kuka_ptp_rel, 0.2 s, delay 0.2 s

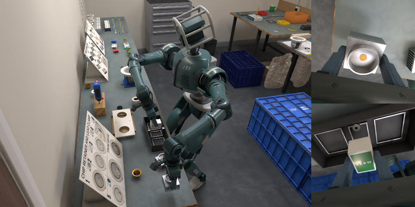R joints 102 -9 -106 67 -54 79 89, 391 137 105, -29 10 -95, -33 -95 0, 39. L joints 106 53 -122 54 -71 81 -22, 538 506 91, -1 0 -100, -32 -95 0, 63. Torso joints 324. Base. Camera 949 1037 971, -44 -70 -57, -85 53 0

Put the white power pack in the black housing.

R: PTP_REL {A1 -1.91, A2 -0.35, A3 -1.26, A4 -0.30, A5 -1.10, A6 -1.59, A7 -0.37}
R: GRIP(28.8)
L: GRIP(53.0)
